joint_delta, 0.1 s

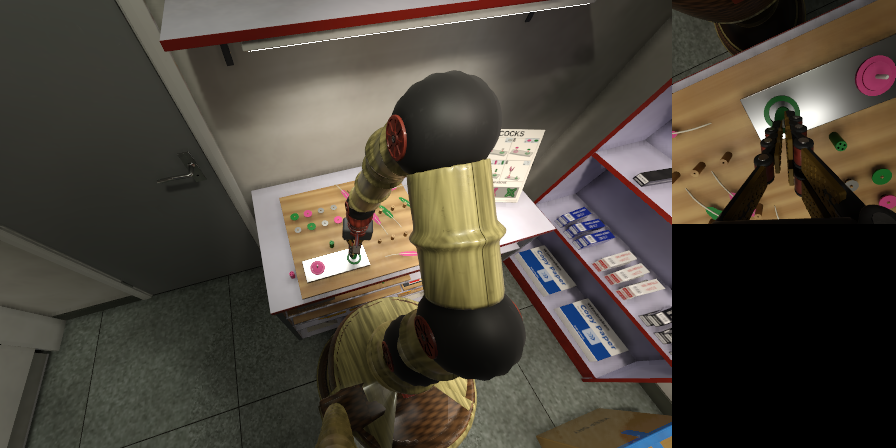R joints 6 1 40 120 1 20 17, 389 -37 70, 0 0 -100, 41 91 0, 2. Torso joints 245. Camera 38 166 902, 49 -19 -85, -35 -94 0

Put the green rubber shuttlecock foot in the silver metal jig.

R501506505499492492506498
